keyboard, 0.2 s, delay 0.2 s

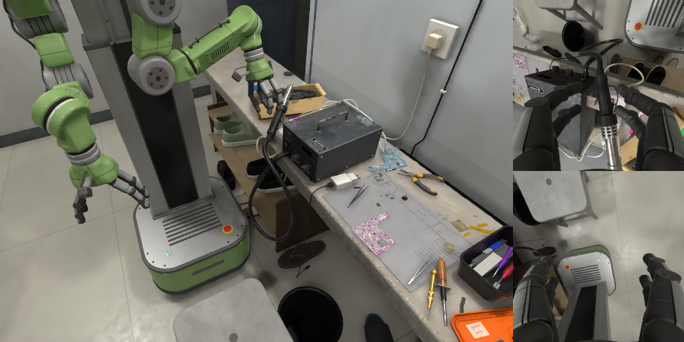R -365 540 481, 3 100 -2, -97 3 -25, 126, tips 18 -74 147, 18 74 147, -18 74 147, -18 -74 147. L 17 506 858, 23 93 -28, -52 36 77, 51, tips 19 33 147, 18 -34 146, -18 -34 146, -18 34 146. Camera 673, -3 67 74, 100 4 0

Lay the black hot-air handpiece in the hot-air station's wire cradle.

L> d24 r11 s22 k3 e3 l2 x1
